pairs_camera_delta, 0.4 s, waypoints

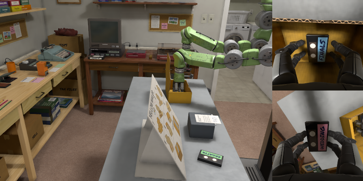R 354 -164 1681, -1 92 40, -45 35 -82, 52, tips 19 -34 146, 18 34 146, -18 34 146, -18 -34 146. L 274 19 1520, -1 92 40, -3 40 -92, 73, tips 19 44 146, 18 -44 146, -18 -44 146, -18 44 146. Base. Camera 1522, 1 -92 -40

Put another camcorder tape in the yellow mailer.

R: position x=+0 y=+0 z=+0 grip=-15 thumb thumb_x=+0 thumb_y=+17 thumb_z=-4 index index_x=-1 index_y=-25 index_z=-8 middle middle_x=-1 middle_y=-25 middle_z=-8 ring ring_x=-1 ring_y=+26 ring_z=-7 | L: position x=+0 y=-39 z=-17 grip=+1 thumb thumb_x=+0 thumb_y=+0 thumb_z=+0 middle middle_x=+0 middle_y=-1 middle_z=+0 ring ring_x=+0 ring_y=+0 ring_z=+0 | base forward=+0 left=+0 turn_left=+0.0
